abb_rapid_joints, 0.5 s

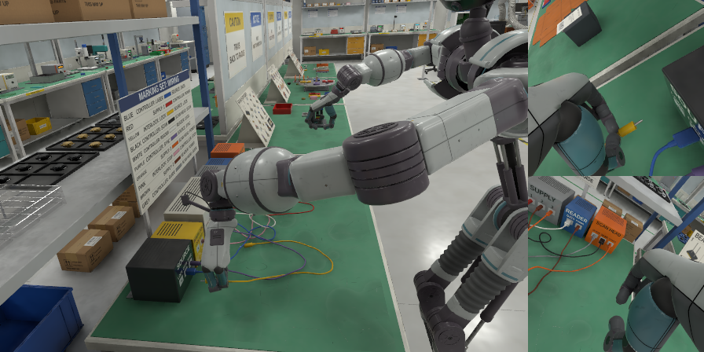R joints 111 103 -105 132 53 -55 51, 489 -497 190, 0 0 -100, 99 -17 0, 10, tips 24 36 133, 26 80 135, 9 54 93. L joints 102 46 -105 84 69 -90 137, 748 378 51, -2 -18 -98, 10 -98 18, 0, tips 24 -47 133, 28 -66 135, 8 -55 82. Torso joints 508. Base. Camera 508 1110 675, 14 -90 -40, -99 -13 -5
T_ROB_R: MoveAbsJ [111.5,102.6,-104.7,131.9,53.5,-54.6,50.5], vmax, fine, tool0;
T_ROB_R: g_MoveTo 10.4;
T_ROB_R: Set_thumb [23.9,36.4,133.3];
T_ROB_R: Set_index [25.9,79.9,135.2];
T_ROB_R: Set_middle [8.6,54.5,92.8];
T_ROB_L: MoveAbsJ [102.2,46.5,-105.1,84.4,69.5,-90.4,137.2], vmax, fine, tool0;
T_ROB_L: g_MoveTo 0.0;
T_ROB_L: Set_thumb [23.8,-47.3,133.0];
T_ROB_L: Set_index [27.6,-66.4,135.1];
T_ROB_L: Set_middle [8.5,-55.0,81.6];
Set_torso [508.1];
Set_base [0.0,0.0,0.0];

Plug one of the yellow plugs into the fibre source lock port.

T_ROB_R: MoveAbsJ [111.4,102.6,-104.7,131.9,53.4,-54.5,50.6], vmax, fine, tool0;
T_ROB_R: g_MoveTo 10.5;
T_ROB_R: Set_thumb [24.0,36.5,133.3];
T_ROB_R: Set_index [25.8,80.3,135.4];
T_ROB_R: Set_middle [8.6,54.6,92.4];
T_ROB_L: MoveAbsJ [102.3,43.7,-105.9,78.6,69.0,-87.3,129.4], vmax, fine, tool0;
T_ROB_L: Set_thumb [24.9,-51.3,131.1];
T_ROB_L: Set_index [28.6,-62.9,133.6];
T_ROB_L: Set_middle [8.6,-55.5,79.4];
Set_base [0.1,0.0,0.0];
